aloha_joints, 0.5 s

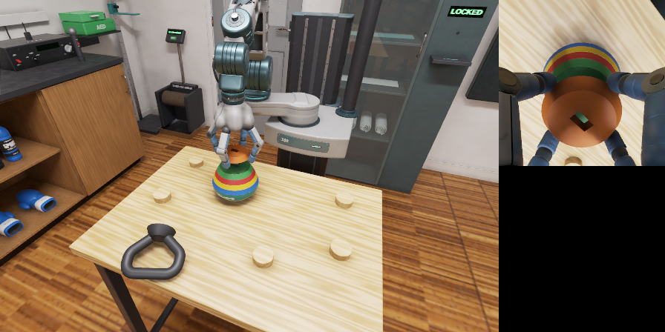R joints 71 -81 1 128 0 51 -79, 397 -106 143, 0 0 -100, 1 100 0, 83, tips 0 -51 157, 50 0 157, 0 52 157, -52 0 157. Torso joints 582. Base. Camera 982 180 558, -76 -31 -58, -38 92 0
[1.236, -1.419, 0.015, 2.232, 0.008, 0.893, -1.387, 0.52, 0.000, -0.051, 0.157, 0.050, 0.000, 0.157, 0.000, 0.052, 0.157, -0.052, 0.000, 0.157, 0.582, 0.000, 0.000, 0.000]

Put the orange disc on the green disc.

[1.232, -1.416, 0.043, 2.249, 0.007, 0.847, -1.386, 0.43, 0.000, -0.025, 0.150, 0.010, 0.001, 0.143, -0.002, 0.011, 0.142, -0.010, 0.001, 0.142, 0.582, 0.000, 0.000, 0.000]
